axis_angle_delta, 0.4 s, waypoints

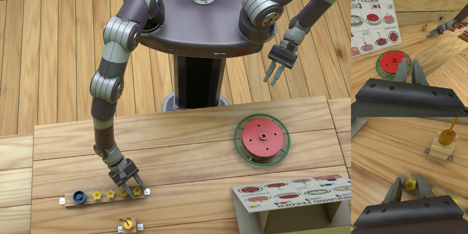R 557 -193 38, 48 50 -72, 72 -70 -1, 43. L 154 265 227, 80 -40 -45, -46 -89 -1, 18. Base. Camera 945 13 1589, -41 -5 -91, -9 100 -2

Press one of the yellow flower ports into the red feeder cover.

right position: -0.1 0.0 0.0; rotation: -0.40 0.06 -0.92 0.1; gripper: 0.2
left position: 0.0 0.0 0.0; rotation: 0.66 -0.75 0.00 0.1
base: 0.0 0.0 0.0
